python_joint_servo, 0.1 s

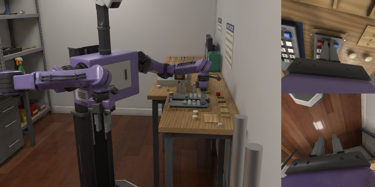R joints 152 81 38 131 66 111 -102, 372 -309 141, 0 0 -100, 92 38 0, 28. L joints 147 116 40 120 -60 -131 -88, 355 472 51, 1 0 -100, 54 -84 0, 5. Torso joints 674. Base. Camera 1198 -962 589, -66 70 -29, 73 68 -3
right.servo_j([2.648, 1.406, 0.656, 2.287, 1.152, 1.942, -1.784])
right.gripper.move(0.028)
left.servo_j([2.567, 2.023, 0.697, 2.095, -1.042, -2.279, -1.529])
left.gripper.move(0.005)
torso.move(0.674)
base.move(0.000, 0.000, 0.000)

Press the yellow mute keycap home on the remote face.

right.servo_j([2.655, 1.412, 0.656, 2.288, 1.148, 1.953, -1.792])
left.servo_j([2.539, 1.980, 0.756, 2.103, -0.959, -2.311, -1.483])
left.gripper.move(0.008)
torso.move(0.673)
